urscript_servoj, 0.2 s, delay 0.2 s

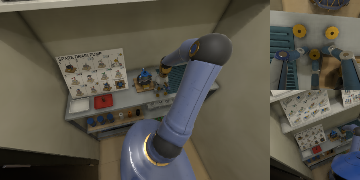R joints 38 29 23 115 -17 40 -71, 451 -132 22, 0 1 -100, 39 92 0, 36, tips 0 -26 146, 23 13 146, -22 13 146. Torso joints 510. Base. Head -11 55. Camera 11 138 674, 57 -11 -81, -18 -98 0
servoj([0.6674, 0.4985, 0.4090, 2.0067, -0.2935, 0.6957, -1.2426])
rq_move(190)
set_thumb([0.000, -0.026, 0.146])
set_index([0.023, 0.013, 0.146])
set_middle([-0.022, 0.013, 0.146])
set_torso([0.510])
set_base([0.000, 0.000, 0.0000])
set_head([-0.1847, 0.9527])

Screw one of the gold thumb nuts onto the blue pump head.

servoj([0.6673, 0.4974, 0.4089, 2.0073, -0.2936, 0.6949, -1.2424])
rq_move(212)
set_thumb([0.000, -0.020, 0.146])
set_index([0.017, 0.010, 0.146])
set_middle([-0.017, 0.010, 0.146])
